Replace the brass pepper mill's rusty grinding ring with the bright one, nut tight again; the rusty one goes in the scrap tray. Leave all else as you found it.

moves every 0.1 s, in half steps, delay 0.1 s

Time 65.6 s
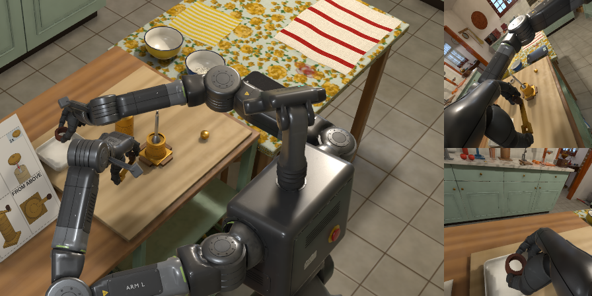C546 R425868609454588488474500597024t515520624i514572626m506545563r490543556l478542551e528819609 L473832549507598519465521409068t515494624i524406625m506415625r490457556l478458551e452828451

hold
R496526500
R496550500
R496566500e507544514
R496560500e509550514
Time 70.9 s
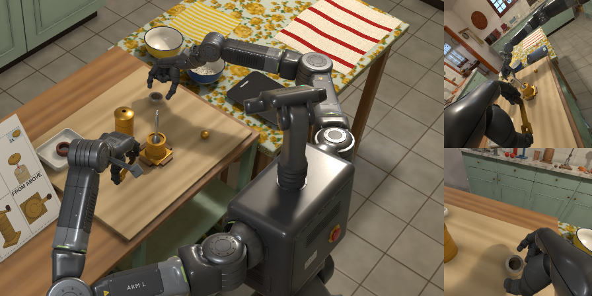C546 R488877668471588463421500562037t515511624i515583626m506543574r490540566l479539560e593833647 L473832549507598519465521409068t515494624i524407626m506415625r490457556l478458551e452828451

R492530504
R496528500
hold
R496508500
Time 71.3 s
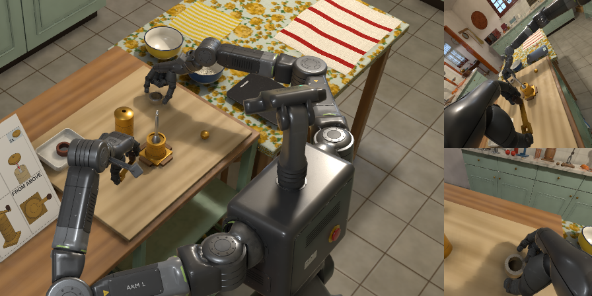C546 R486883669471588463421500561037t515511624i515583626m506543574r490540566l479539560e591836647 L473832549507598519465521409068t515494624i524407626m506415625r490457556l478458551e452828451

hold
hold
hold
Rt500506500i500495500
Rt500511500i500490500
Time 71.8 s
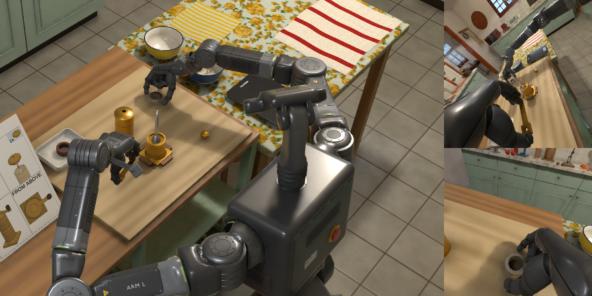C546 R486884669471588463421500561037t515511624i515582626m506543574r490540566l479539560e591836647 L473832549507598519465521409068t515494624i524407626m506415625r490457556l478458551e452828451

Rt500512500i500489500
Rt500510500
Rt500499500i500497499
Rt500503499i501492498m500500499r500500499l500500499
